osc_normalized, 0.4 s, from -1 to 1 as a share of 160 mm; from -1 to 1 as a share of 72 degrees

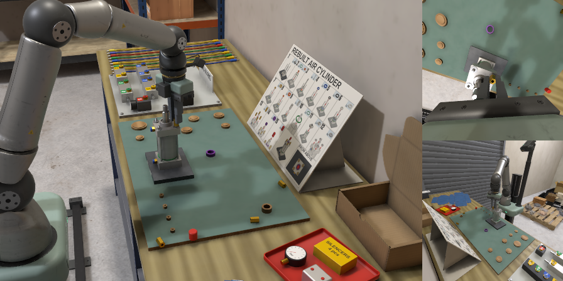R 472 221 1046, 0 0 -100, 45 -89 0, 13. Base. Camera 244 -1004 1667, 23 84 -49, 96 -26 -1

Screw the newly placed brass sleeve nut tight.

[-0.004, -0.003, -0.001, 0.000, -0.001, -0.629, 0.83, 0.000, 0.000, 0.000]
